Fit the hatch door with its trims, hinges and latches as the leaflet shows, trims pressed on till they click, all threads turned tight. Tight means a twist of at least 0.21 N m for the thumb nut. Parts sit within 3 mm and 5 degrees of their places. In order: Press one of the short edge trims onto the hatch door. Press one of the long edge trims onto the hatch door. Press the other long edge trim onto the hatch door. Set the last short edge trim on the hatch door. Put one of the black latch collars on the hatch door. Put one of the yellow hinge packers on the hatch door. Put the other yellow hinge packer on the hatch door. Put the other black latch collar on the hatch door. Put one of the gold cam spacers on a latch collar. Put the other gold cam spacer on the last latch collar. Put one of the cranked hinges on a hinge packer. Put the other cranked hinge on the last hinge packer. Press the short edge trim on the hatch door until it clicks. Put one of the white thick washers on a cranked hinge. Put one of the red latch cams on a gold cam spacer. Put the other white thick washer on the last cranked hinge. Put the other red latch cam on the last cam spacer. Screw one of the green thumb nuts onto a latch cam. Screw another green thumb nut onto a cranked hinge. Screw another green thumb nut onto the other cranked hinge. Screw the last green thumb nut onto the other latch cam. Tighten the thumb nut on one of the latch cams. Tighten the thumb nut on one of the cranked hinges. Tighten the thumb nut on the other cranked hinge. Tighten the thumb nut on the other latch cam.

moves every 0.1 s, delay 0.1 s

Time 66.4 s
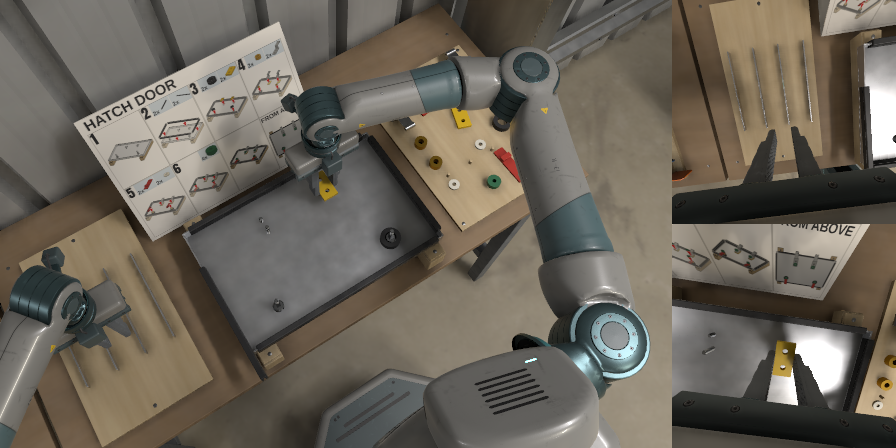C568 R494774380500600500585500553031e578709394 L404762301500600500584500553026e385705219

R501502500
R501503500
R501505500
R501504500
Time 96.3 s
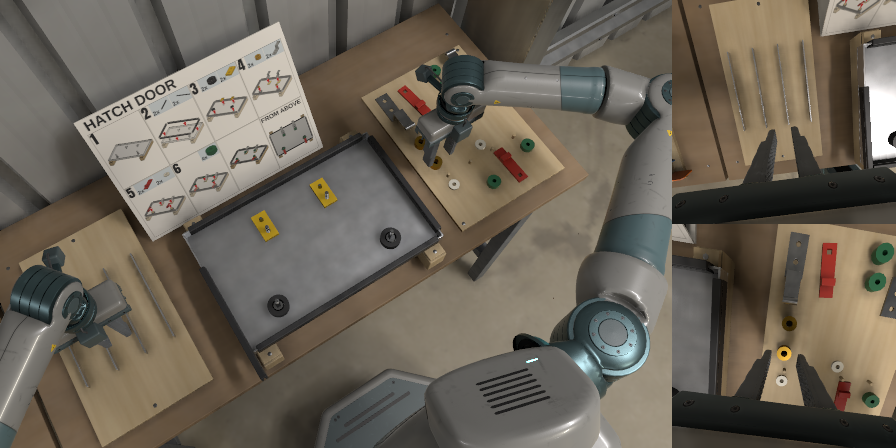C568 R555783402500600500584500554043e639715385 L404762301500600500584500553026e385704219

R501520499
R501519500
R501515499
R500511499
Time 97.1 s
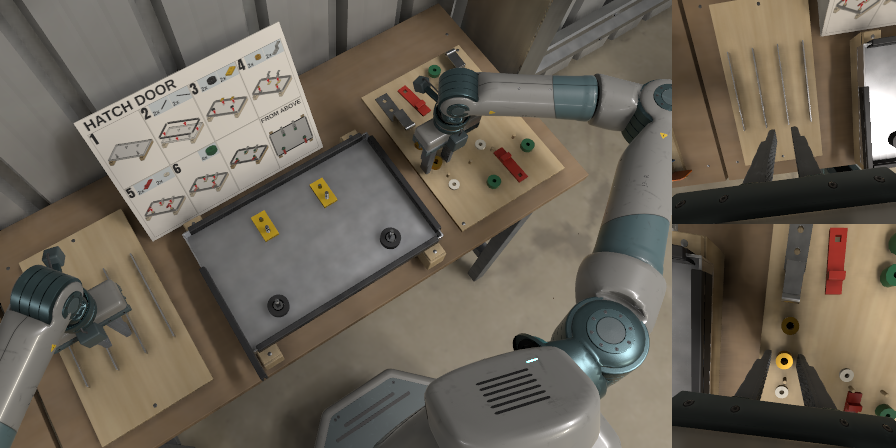C568 R555792402500600500585500553043e638718385 L404762301500600500584500553026e385704219

R501499499500500500460
R501499499500500500460
R500499500500500500490
R500499500500500500490
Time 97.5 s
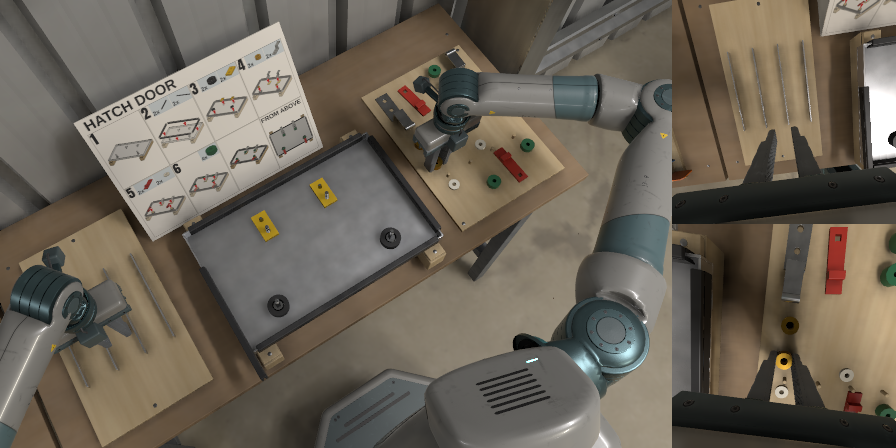C568 R555792402500600500585500553025e638718385 L404762301500600500584500553026e385705219

R500499499500500500490
hold
hold
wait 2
R498486495
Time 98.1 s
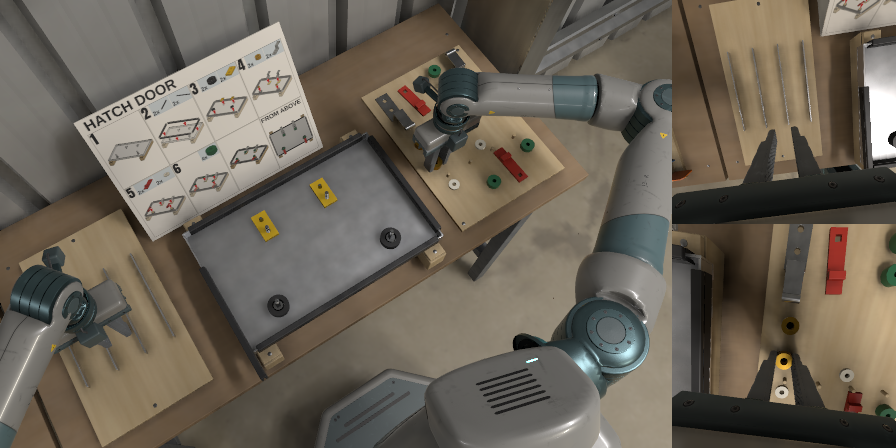C568 R555792402500600500585500553025e638718385 L404762301500600500584500553026e385704219

R495473489
R488460477
R482456466
R475456455
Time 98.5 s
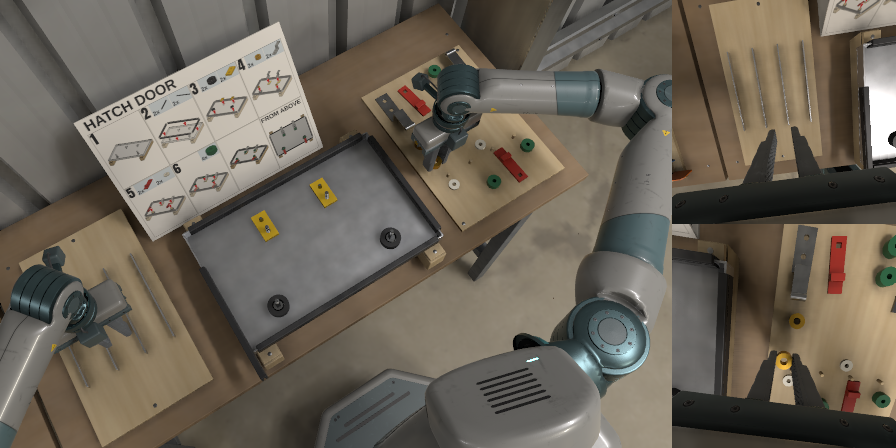C568 R551781396500600500585500553025e636715386 L404762301500600500584500553026e385704219

R472459449
R470465445e463482513
R469470443e456480513
R468475442
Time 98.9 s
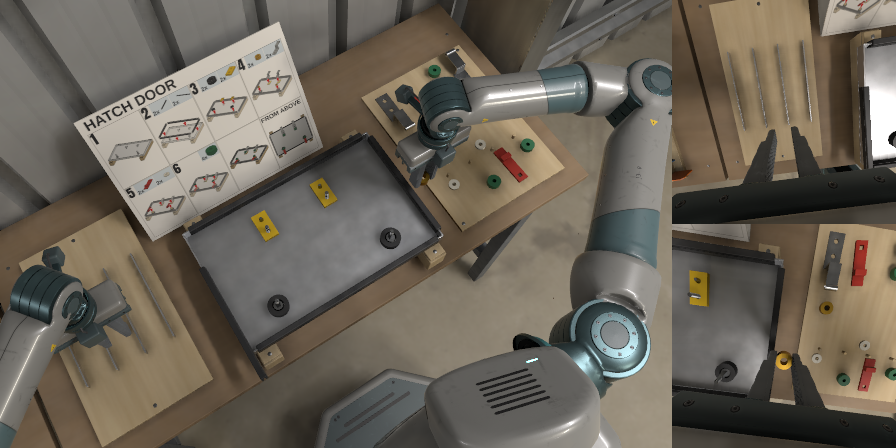C568 R541769378500600501585500553025e624708391 L404762301500600500584500553026e385704219

R469482442
R472491447
R476501455499499500500
R483511468
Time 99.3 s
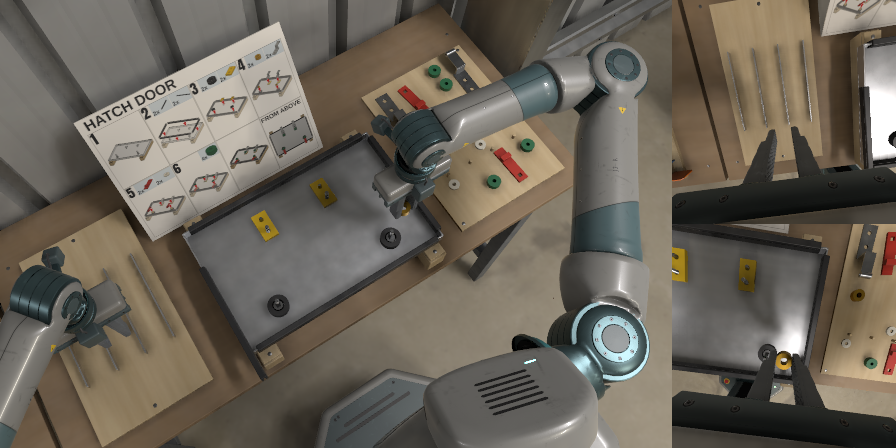C568 R531765361500600501585499553025e611705394 L404762301500600500584500553026e385705219

R490516480
R496513490
hold
hold
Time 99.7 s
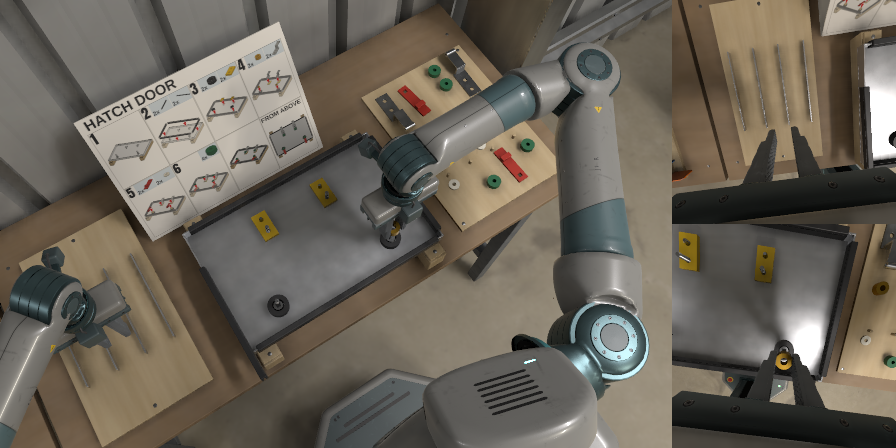C568 R527769354500600500584500554025e602708395 L404762301500600500585500553026e385705219

hold
hold
hold
R502500500
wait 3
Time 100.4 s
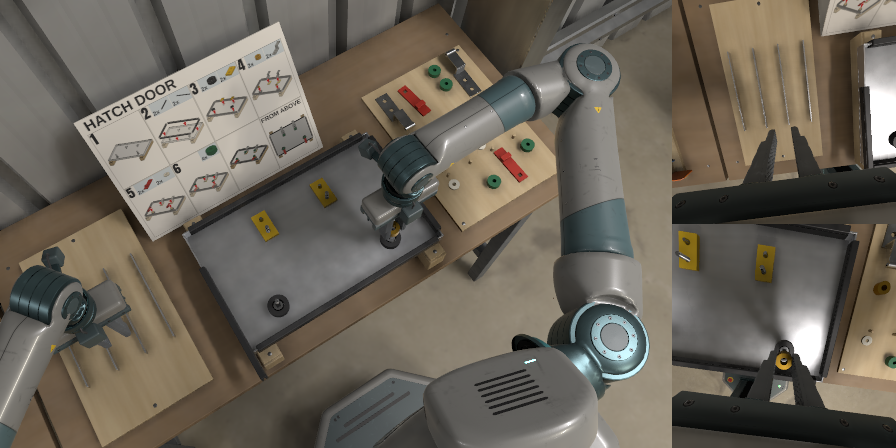C568 R528769354500600500584500554025e602708395 L404762301500600500584500553026e385705219

R502502500
R502504500
R502507499
R501510499
R501512499
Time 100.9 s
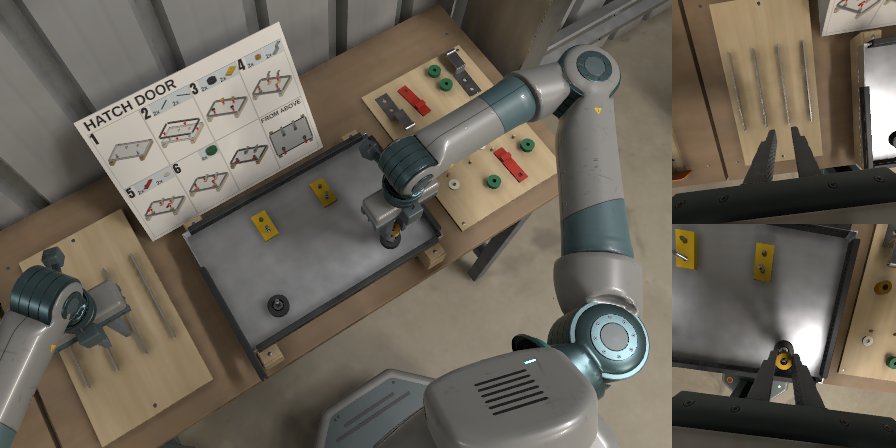C568 R528771354500600500584500554025e602709395 L404762301500600500584500553026e385705219

R501512500
R501509500
R501507500
hold
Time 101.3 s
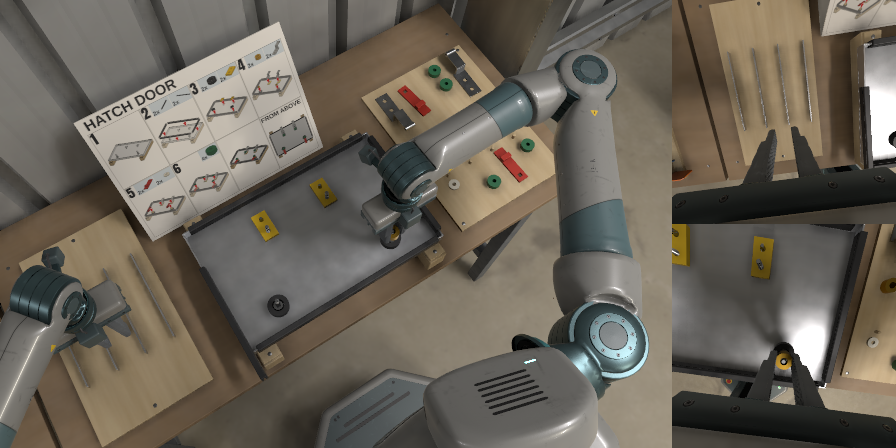C568 R528775354500600500584500554025e602712395 L404762301500600500584500553026e385705219

hold
hold
hold
R501504499
R501507499
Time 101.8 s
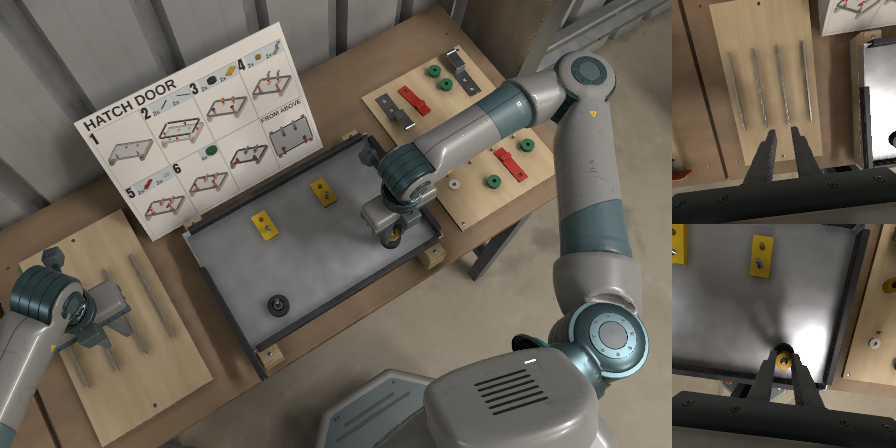C568 R528776355500600500584500554025e602712395 L404762301500600500585500553026e385705219

R501509499
R501507500
hold
hold
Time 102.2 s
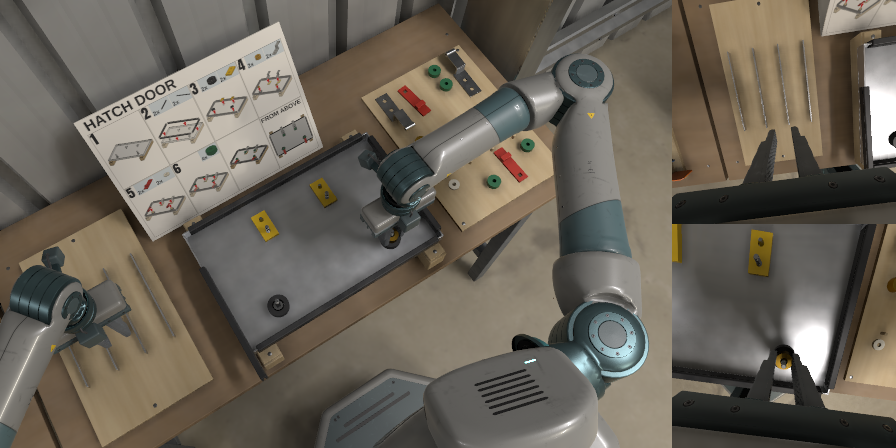C568 R528779355500600500584500554025e602714395 L404762301500600500584500553026e385705219

hold
R501500499500500501514
hold
hold
hold
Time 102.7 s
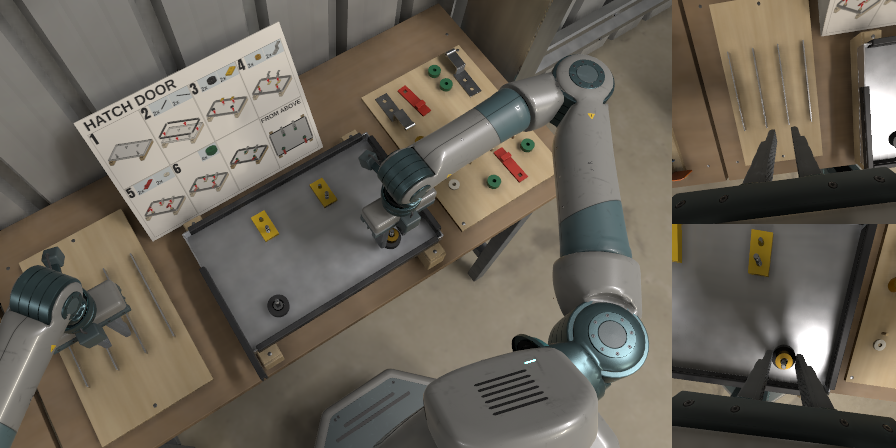C568 R528779354499600500584501554039e603715395 L404762301500600500584500553026e385705219

hold
hold
R502484501e500486500
R503467505
R507454518
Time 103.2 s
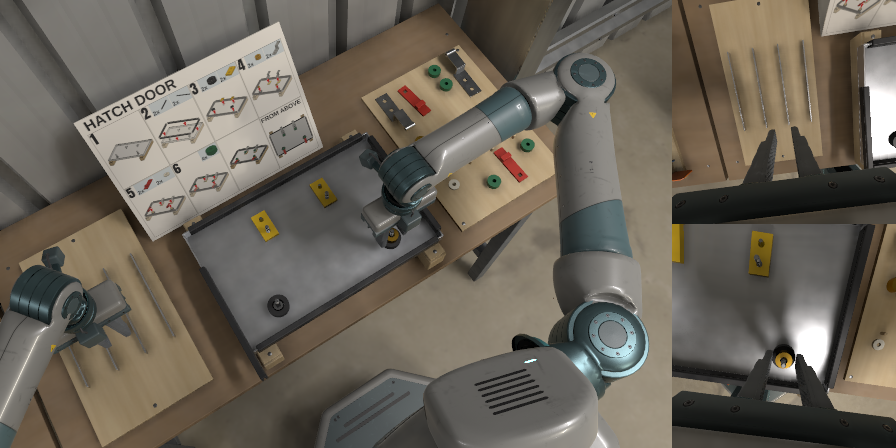C568 R528775355499600500584501554039e603711395 L404762302500600500585500553026e385705219

R512453534500500500503
R518466552
R523485565
R525504571
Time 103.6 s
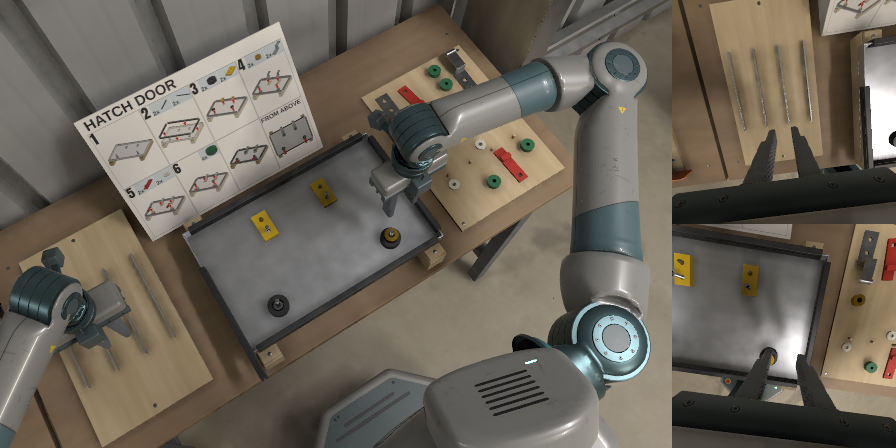C568 R533763370499600499584501554042e615705393 L404762301500600500584500553026e385705219

R525517573e535513492
R525526571e526514493
R524531569501500499503e522515494
R522534563e513514496
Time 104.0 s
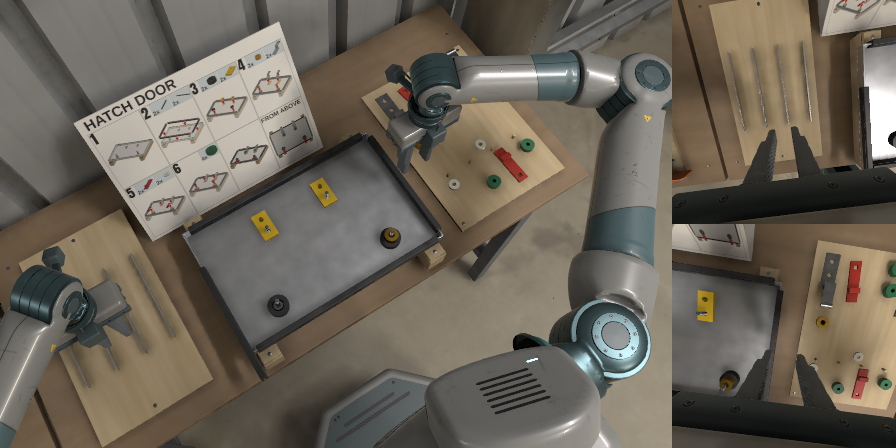C568 R540768392499600499584501554042e624709391 L404762301500600500584500553026e385704219

R519535556
R515532544
R511528532
R507519518
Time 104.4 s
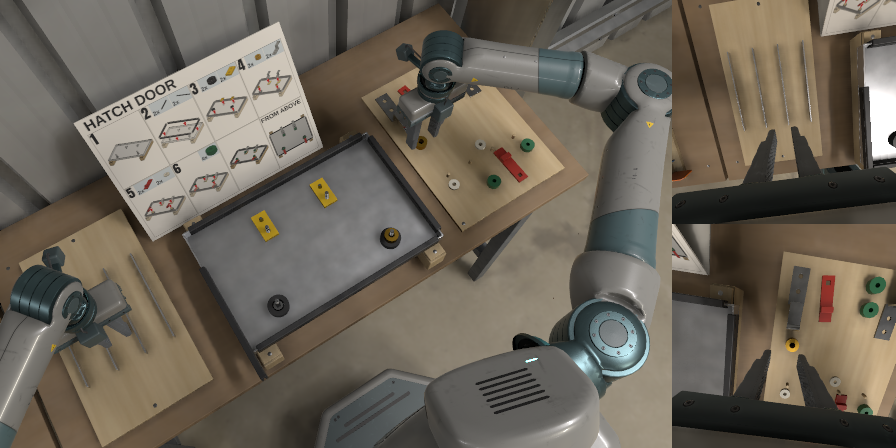C568 R546780411500600498584501554045e628713389 L404762302500600500584500553026e385705219

R503509508
hold
hold
hold
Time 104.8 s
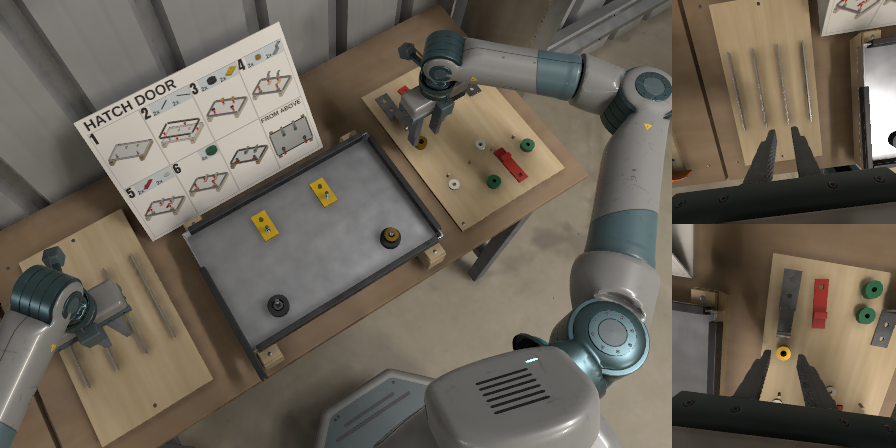C568 R548784415500600499584500554045e629715389 L404762301500600500585500553026e385705219

hold
hold
R500499499
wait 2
R500507499501501500500
R500515499
R500520499
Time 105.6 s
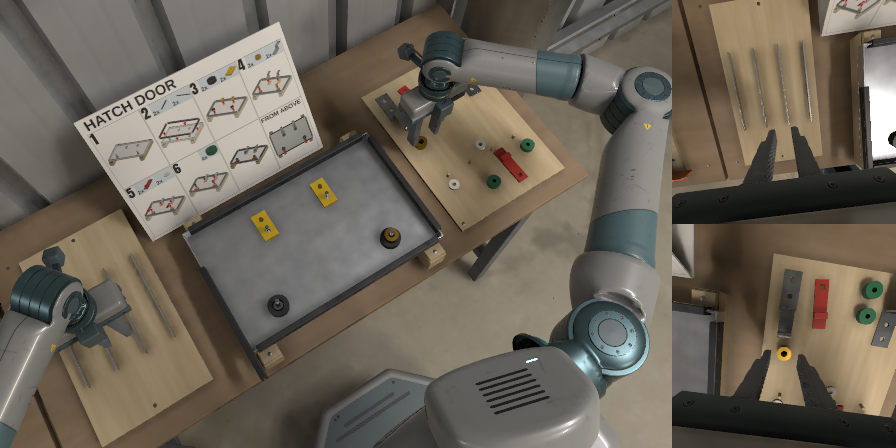C568 R547785414500600500585500553045e629716389 L404762301500600500584500553026e385705219

R500518499
R500514499
R501510499
hold
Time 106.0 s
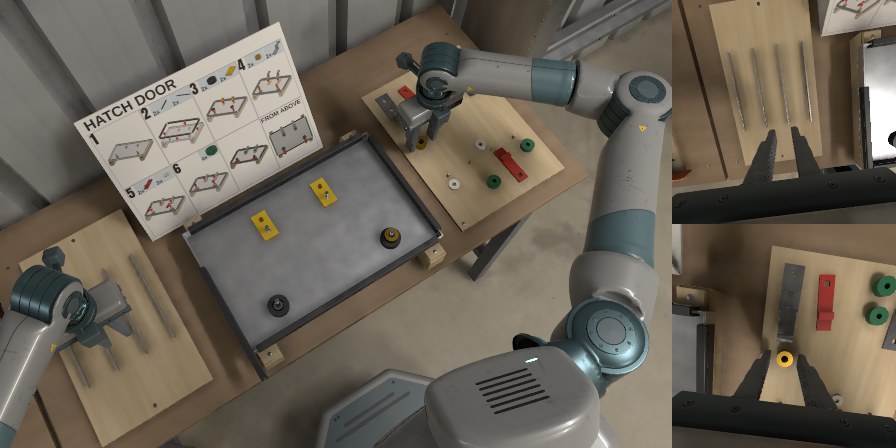C568 R547791414500600500585500553045e628718389 L404762302500600500584500553026e385705219

R501502499
hold
R500500499500500501460
R500499499500500501460
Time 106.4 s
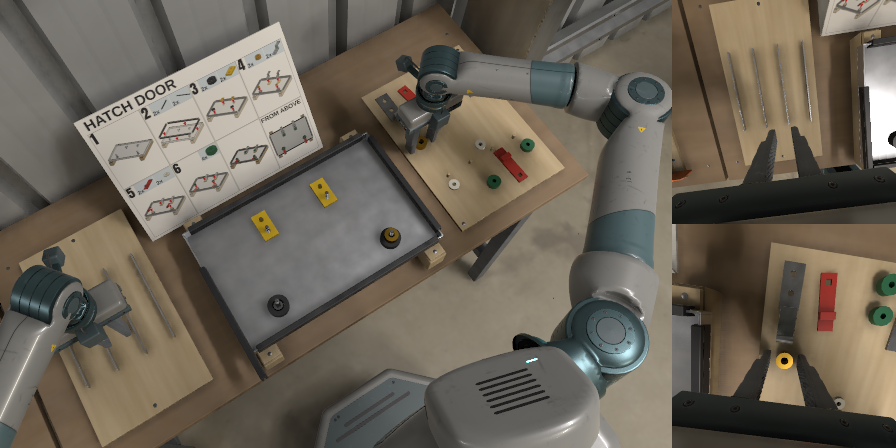C568 R547792414500600500585500553045e628719389 L404762301500600500585500553026e385705219

R500499499500500500466
hold
hold
hold
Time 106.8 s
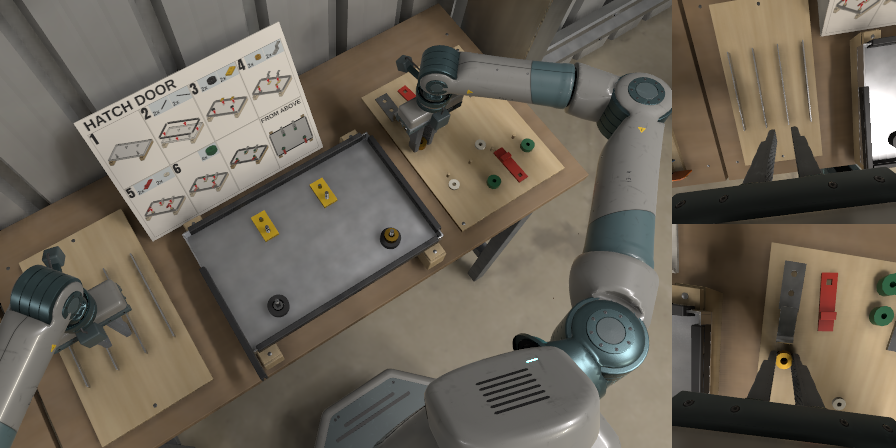C568 R547792414500600500585500553025e628719389 L404762301500600500584500553026e385705219

R498484496
R494468491
R484455478
R474451465
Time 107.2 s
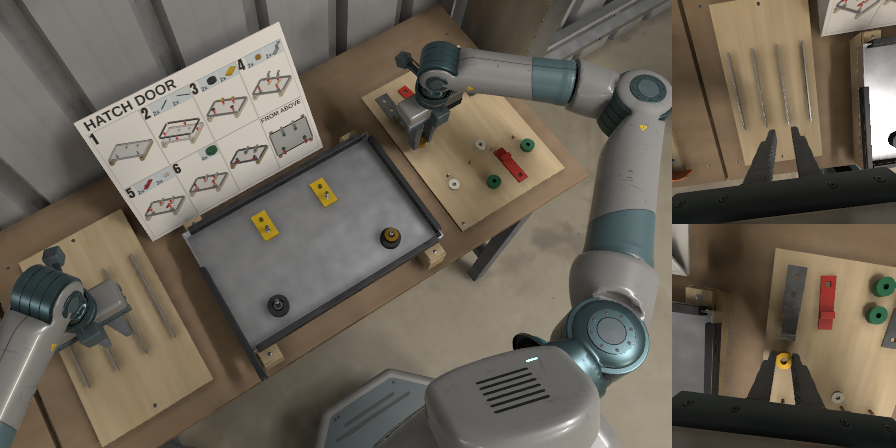C568 R545784412500600501585500553025e627716389 L404762302500600500584500553026e385705219

R465456453e471480510
R459462446
R456470442
R454476439
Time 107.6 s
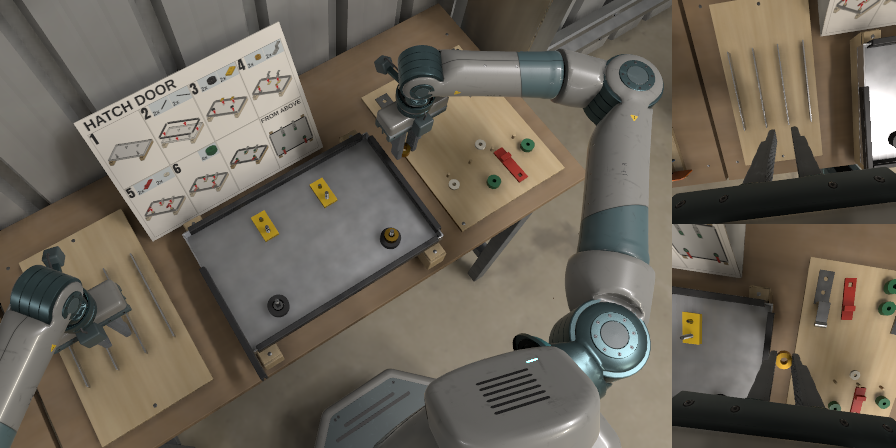C568 R533772397500600501585499553025e620711392 L404762301500600500584500553026e385704219

R454482438
R453485437e442489506
R453488437
R453490437
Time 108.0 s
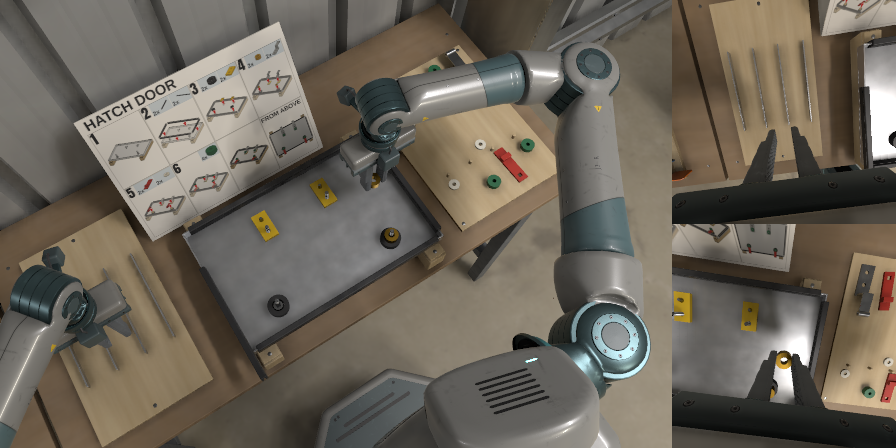C568 R514765373500600501585499553025e596706395 L404762301500600500585500553026e385705219

R452493437
R452495436
R452497436e428495487
R453499437e428496482
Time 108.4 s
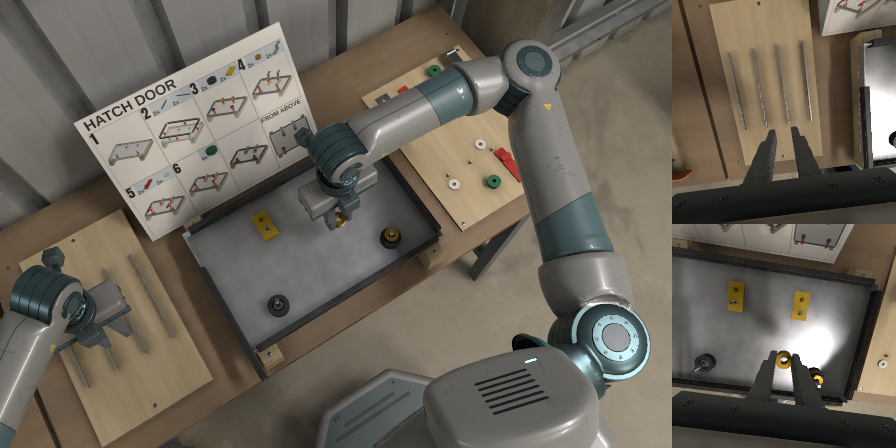C568 R499763354501600501585499553025e577704394 L404762301500600500584500553026e385705219

R454502438e430497478
R455504439e432499474
R459507445
R464509452
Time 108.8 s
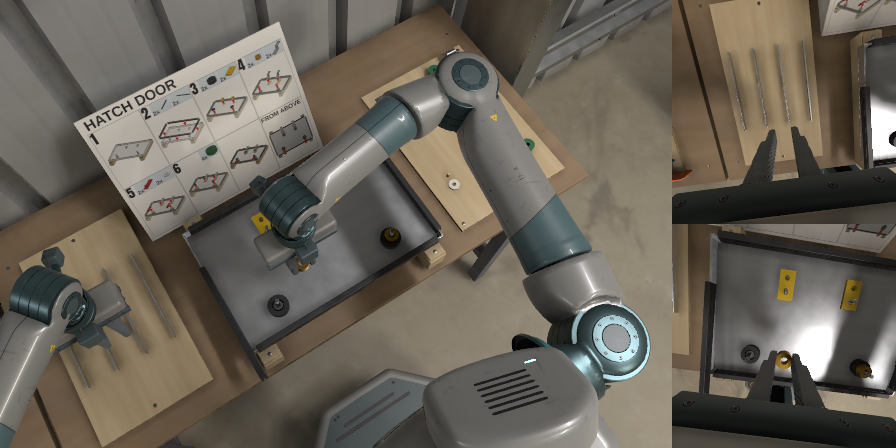C568 R483764332501600501585499553025e551702386 L404762301500600500584500553026e385704219

R473512463
R482513474
R491510486
hold
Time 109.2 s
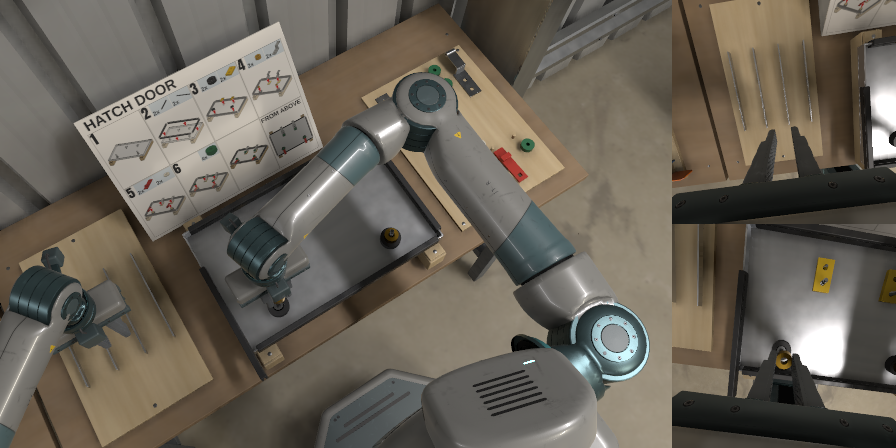C568 R473769320501600501585499553025e534705378 L404762301500600500584500553026e385704219

hold
hold
hold
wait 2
R503498500
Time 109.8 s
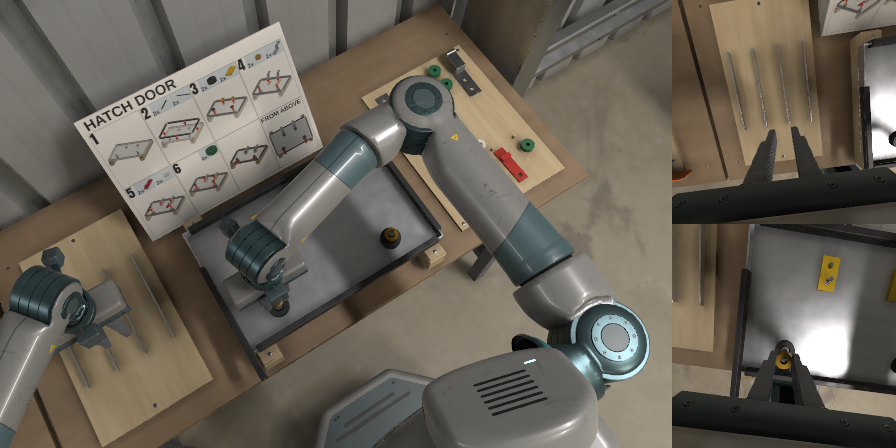C568 R472769319500600500585500553025e534705377 L404762301500600500585500553026e385704219

hold
hold
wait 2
R501500500
R501502500
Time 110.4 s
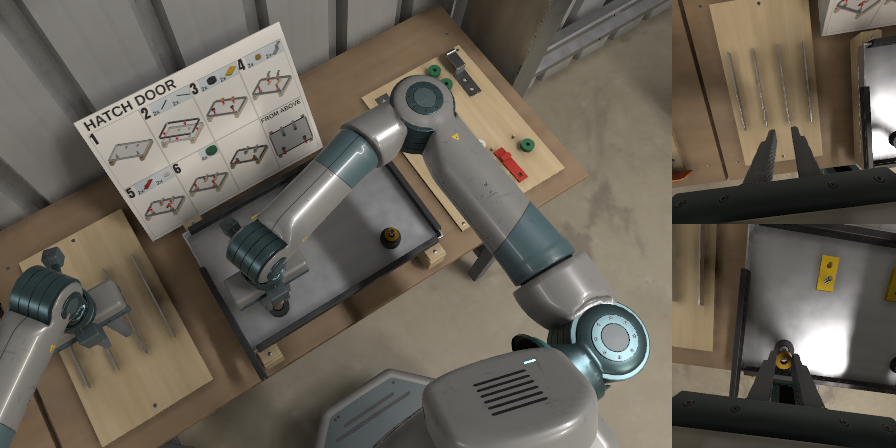C568 R473769320500600500585500553025e534705378 L404762301500600500584500553026e385704219

R501506500
R501510500
R501513499
R501513499500499501500
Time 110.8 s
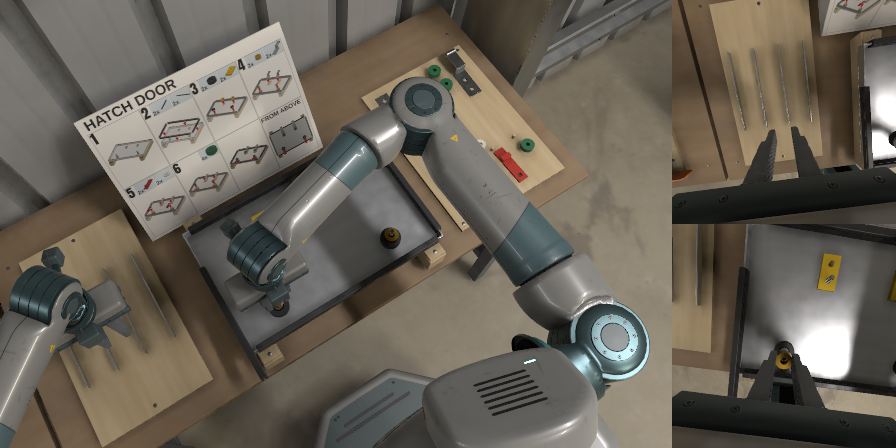C568 R473773320500600500585500553025e534707378 L404762301500600500584500553026e385704219

R502511499
R502508500
hold
hold
